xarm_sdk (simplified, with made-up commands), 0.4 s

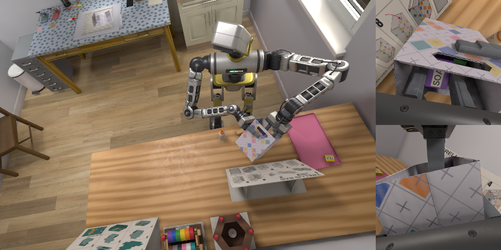R 461 123 157, 75 66 6, 46 -58 67, 80. L 475 148 173, 30 -39 -87, -79 -62 0, 33. Base. Camera 894 -71 1178, -42 -17 -89, -7 98 -16
right.set_servo_cartesian([461.4, 123.1, 157.4, 84.7, -47.8, 135.2])
right.set_gripper_position(619)
left.set_servo_cartesian([475.5, 148.4, 172.6, 179.7, -29.7, -51.8])
left.set_gripper_position(258)
base.move(0.0, 0.0, 0.0)

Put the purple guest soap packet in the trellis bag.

right.set_servo_cartesian([461.2, 123.1, 157.6, 84.6, -47.7, 135.4])
right.set_gripper_position(604)
left.set_servo_cartesian([479.8, 142.8, 165.1, 179.9, -29.9, -51.9])
left.set_gripper_position(240)
base.move(-0.2, 0.0, 0.0)
